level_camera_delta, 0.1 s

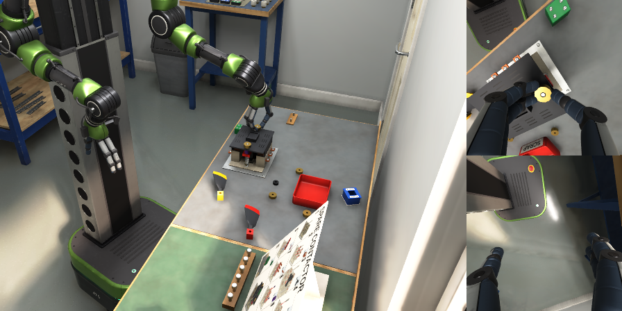R -407 843 1144, 3 100 -4, 77 -4 -64, 126, tips 0 -75 146, 12 74 147, -12 74 147. L 111 873 1409, -5 100 -3, 85 6 52, 17, tips 0 18 144, 12 -16 146, -12 -16 146. Base. Camera 1732, 1 58 81, 100 -2 0

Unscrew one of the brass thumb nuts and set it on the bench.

R500500500i500500500m500500500 L500500500500425499485t500489496i500509497m500508497 B500500500
